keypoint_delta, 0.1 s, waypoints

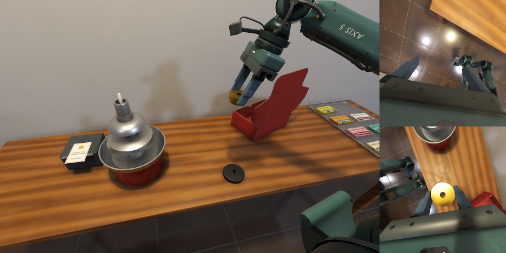R 130 217 402, -35 94 -2, -7 -1 100, 52. L -557 247 7, 0 100 0, 91 0 41, 110. Base. Head -24 39. Camera 515, 0 63 78, 100 0 0

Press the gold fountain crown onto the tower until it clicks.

R501501501498498509499499489 L500500500501500500501500500 B500519505 E504501
